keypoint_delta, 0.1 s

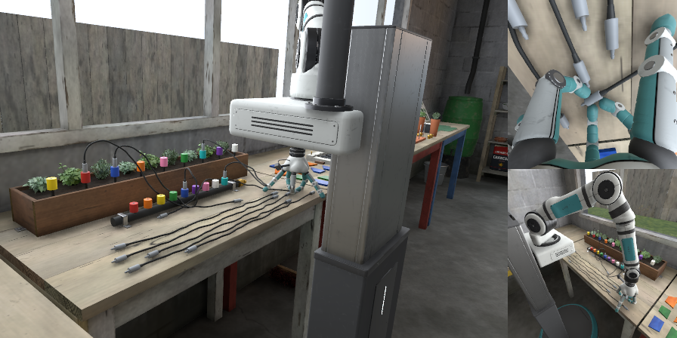R 179 455 1395, -1 100 0, 24 0 97, 21, tips 0 -19 133, 108 -35 134, 11 15 132, -11 15 133, -113 -37 129. Base. Camera 455, 1 25 97, 100 -5 0

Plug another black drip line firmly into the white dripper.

R495500501500499496503499504t500500500i506499495m500500500r500500499l500500500 B500500500
